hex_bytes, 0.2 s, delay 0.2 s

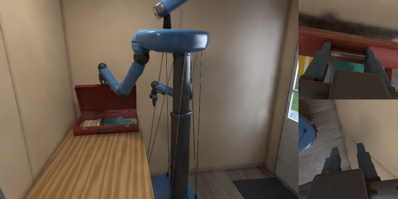R 38 574 1872, -3 94 34, -9 -35 93, 31. L -431 355 1871, -7 77 64, 99 0 10, 60. Base. Camera 785, -1 27 96, 100 2 0

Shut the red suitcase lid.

800800800800800800AA37767F57DA7F381C808785800800800
